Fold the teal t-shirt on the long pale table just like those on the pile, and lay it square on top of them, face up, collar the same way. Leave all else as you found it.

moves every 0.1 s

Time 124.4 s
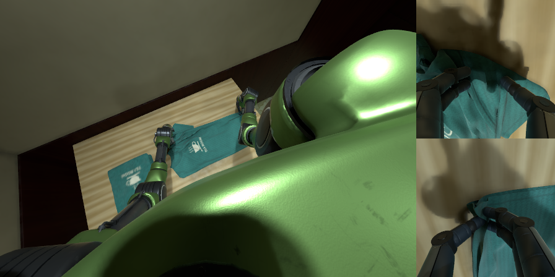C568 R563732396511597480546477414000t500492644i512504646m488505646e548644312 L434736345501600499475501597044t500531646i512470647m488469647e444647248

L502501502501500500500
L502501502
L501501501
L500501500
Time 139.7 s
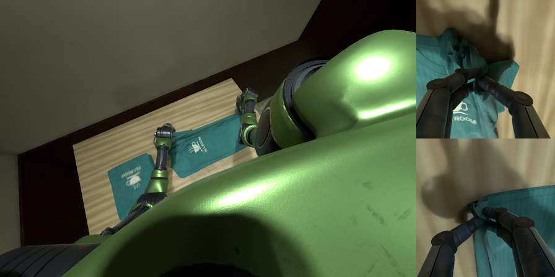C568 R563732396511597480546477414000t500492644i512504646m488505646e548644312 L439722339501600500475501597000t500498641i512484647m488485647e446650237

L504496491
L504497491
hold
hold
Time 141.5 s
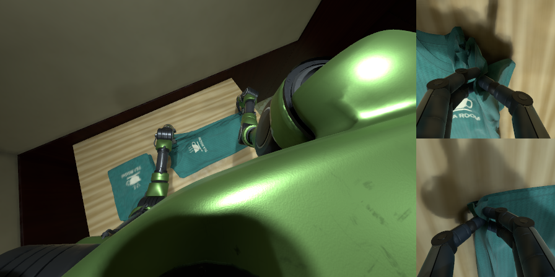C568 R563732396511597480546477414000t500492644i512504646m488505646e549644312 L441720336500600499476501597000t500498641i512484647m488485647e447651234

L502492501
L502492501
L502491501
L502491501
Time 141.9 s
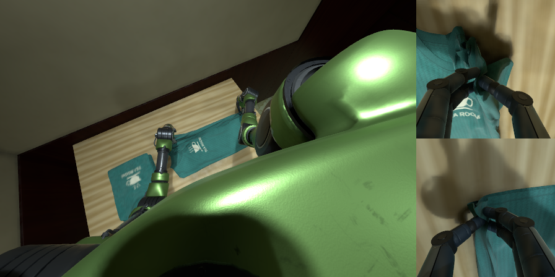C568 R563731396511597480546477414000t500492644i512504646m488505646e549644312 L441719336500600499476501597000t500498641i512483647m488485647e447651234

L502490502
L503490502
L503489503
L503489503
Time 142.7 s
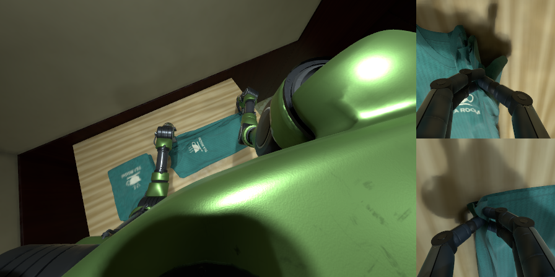C568 R563732396511597480546477414000t500492644i512504646m488505646e549644312 L442715337500600499476501597000t500498642i512491644m488485647e447651234

L502491502i500506498
L502491501
L502491501
L503491501t500492496m500515494
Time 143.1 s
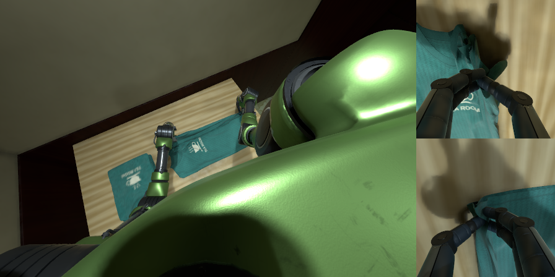C568 R563732396511597480546477414000t500492644i512504646m488505646e549644312 L443714337500600499476501597000t500498642i512491645m488485647e447650234

L503491501
L502492501
Li500507497
hold
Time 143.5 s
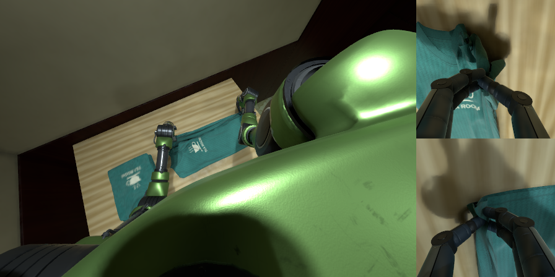C568 R563732396511597480546477414000t500492644i512504646m488505646e549644312 L443712337500600499476501597000t500498642i512491645m488486647e447650234

hold
hold
Lt500491495
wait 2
L500498500
L499500500
L498502500
L497503501
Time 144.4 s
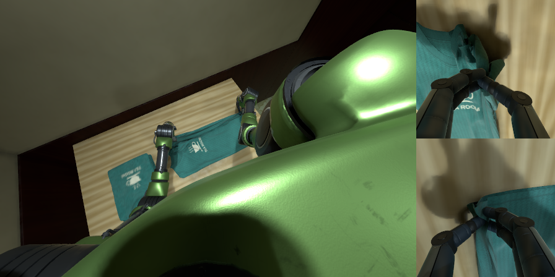C568 R563732396511597480546477414000t500492644i512504646m488505646e549644312 L443713337500600499476501597000t500497642i512491645m488486647e447650234

L496504502
L496505502
L496506503
L496507503
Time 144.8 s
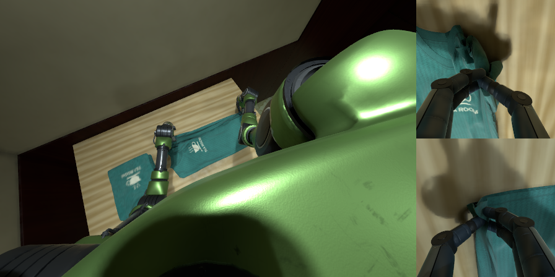C568 R563732396511597480546477414000t500492644i512504646m488505646e548644312 L441715339501600499476501597000t500497642i512491645m488486647e447650236

L496507503
L496507504
L496508505
L495508507
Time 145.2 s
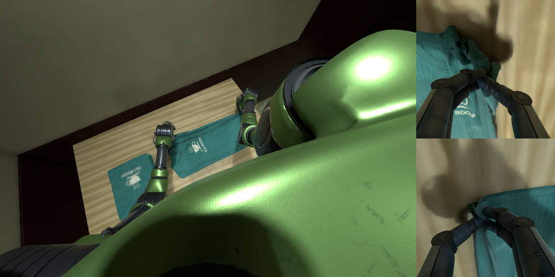C568 R563732396511597480546477414000t500492644i512504646m488505646e548644312 L440718341501600499475501597000t500497642i512491645m488486647e446650238

L494509508
L494509509
L494509509
L494508509
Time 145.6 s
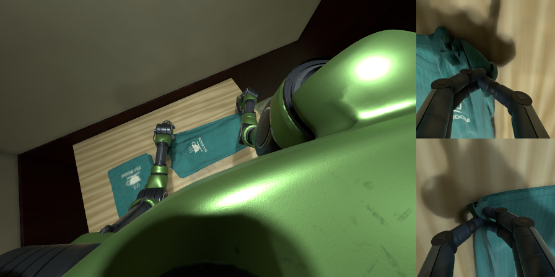C568 R563732396511597480546477414000t500492644i512504646m488505646e548644312 L438722344501600499476501597000t500497642i512491645m488486647e446649242

L494509509
L494509508
L495509508
L495509508
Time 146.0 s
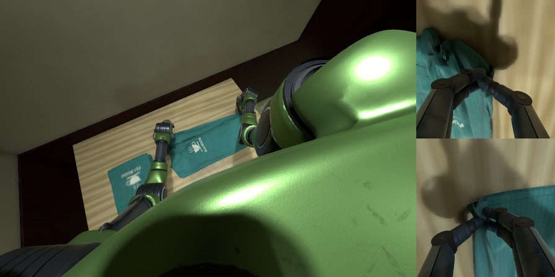C568 R563732396511597480546477414000t500492644i512504646m488505646e548644312 L436725347501600499475501597000t500497642i512491645m488486647e445647247

L496508508
L496509508
L496508508
L496509508
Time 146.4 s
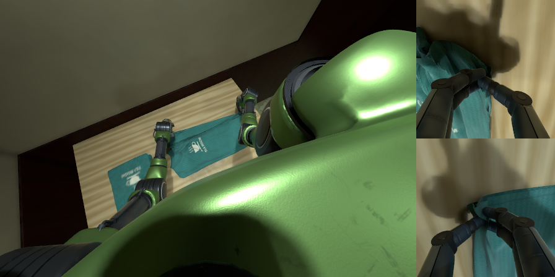C568 R563732396511597480546477414000t500492644i512504646m488505646e548645312 L435728351501600499476501597000t500497642i512491645m488486647e445646252

L496508508
L496508508
L496509508
L497508507
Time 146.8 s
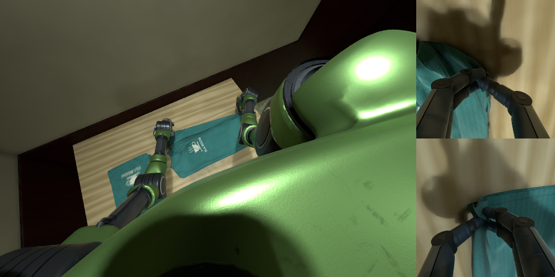C568 R563732396511597480546477414000t500492644i512504646m488505646e548645312 L433732354501600499476501597000t500497642i512491645m488486647e444643257

L498505504
L499502502
hold
hold
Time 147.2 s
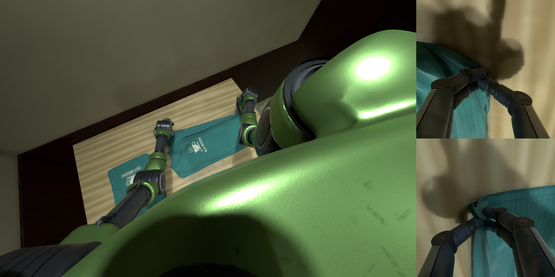C568 R563732396511597480546477414000t500492644i512504646m488505646e548645312 L433734355501600499475501597000t500497642i512491645m488486647e443642259

hold
Lt500495497i500504498m500513495
Lt500512502i500492501m500500498
Lt500530504i500479502m500484499
Lt500535504i500473502m500477500
Lt500530502i500477501m500478500
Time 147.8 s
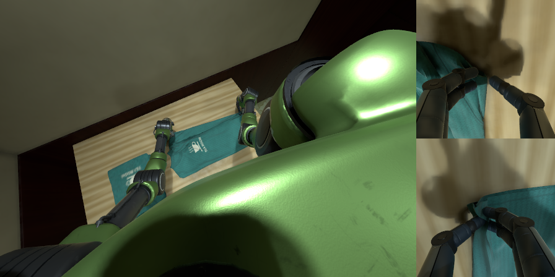C568 R563732396511597480546477414000t500492644i512504646m488505646e548645312 L433733355501600499475501597028t500520646i512476647m488475647e443642259

Lt500519500m500487500
hold
Lt500504500
Lt500501500
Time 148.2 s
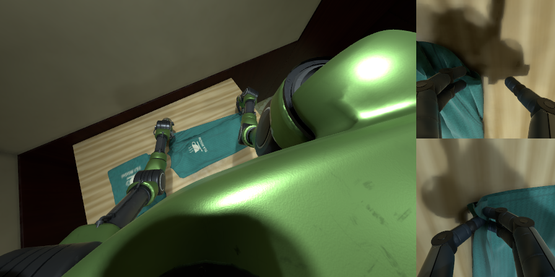C568 R563732396511597480546477414000t500492644i512504646m488505646e548645312 L433734355501600499475501597059t500539646i512462646m488463647e443642259

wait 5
L500498499
hold
hold
L500498498
L500497498
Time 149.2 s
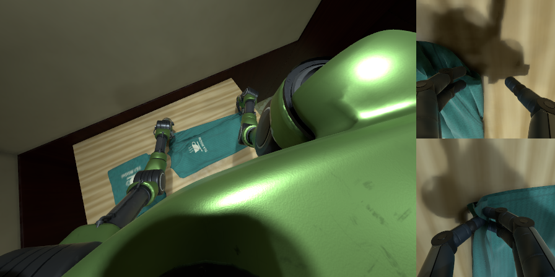C568 R563732396511597480546477414000t500492644i512504646m488505646e548645312 L433733355501600499475501597059t500539646i512462646m488463647e444642259

L499496497
L499494497
L499492495
L499490494
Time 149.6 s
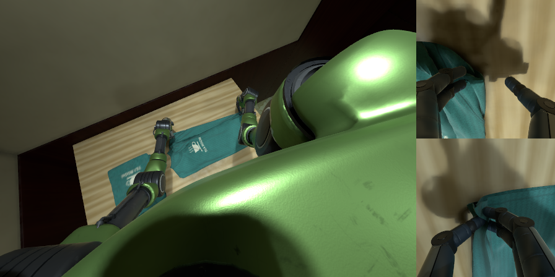C568 R563732396511597480546477414000t500492644i512504646m488505646e548645312 L433732354501600499475501597059t500539646i512462646m488463647e444643257

L498488493
L498488492
L498489491
L498489491
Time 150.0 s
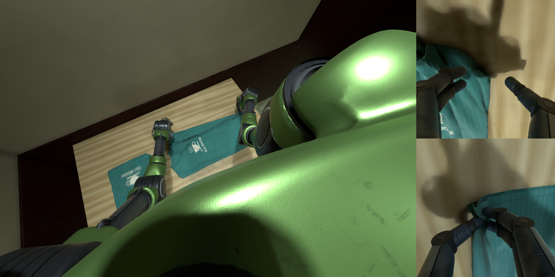C568 R563732396511597480546477414000t500492644i512504646m488505646e548645312 L432728352500600500475501597059t500539646i512462646m488463647e444645253

L498490491
L498491490
L498492489
L498493487
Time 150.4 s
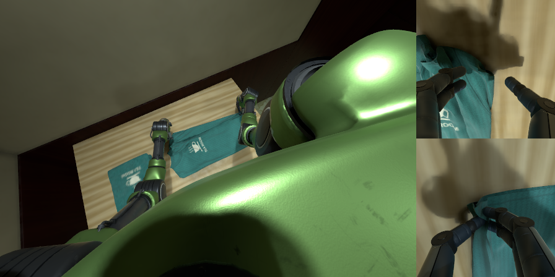C568 R563732396511597480546477414000t500492644i512504646m488505646e548644312 L432725349501600500475501597059t500539646i512462646m488463647e444647249

L498493486
L498493485
L498493484
L498494486
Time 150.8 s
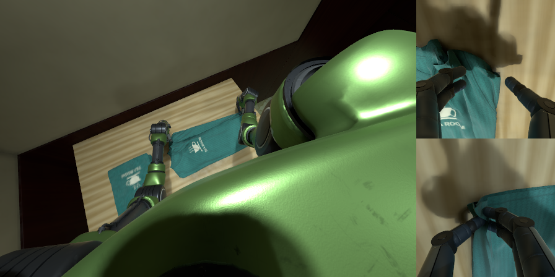C568 R563732396511597480546477414000t500492644i512504646m488505646e548644312 L431723345501600500475501597059t500539646i512462646m488463647e444648243

L499496491
hold
hold
hold
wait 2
